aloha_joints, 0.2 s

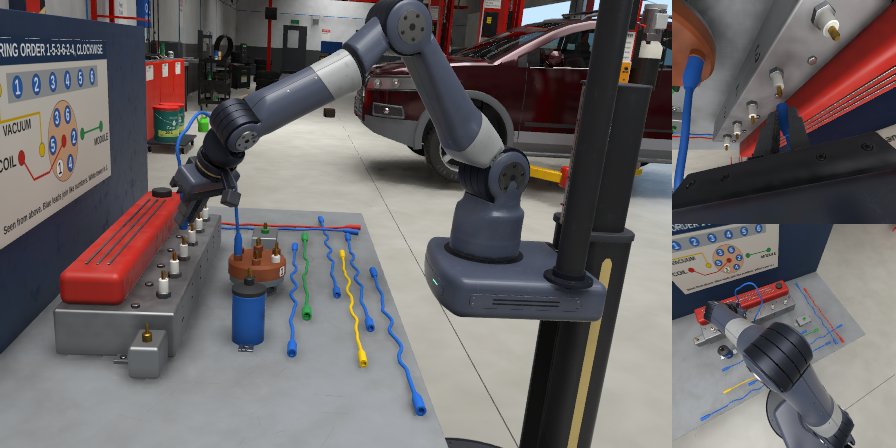R joints -21 48 68 -39 53 82, 662 116 980, 44 -37 -82, 64 77 -1, 13. Torso joints 518. Base. Camera 456 1227 1293, -6 -96 -27, -100 5 6
[-0.374, 0.841, 1.185, -0.687, 0.920, 1.440, 0.12, 0.518, 0.000, 0.000, 0.000]

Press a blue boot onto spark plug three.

[-0.375, 0.842, 1.188, -0.694, 0.918, 1.446, 0.00, 0.518, 0.000, 0.000, 0.000]
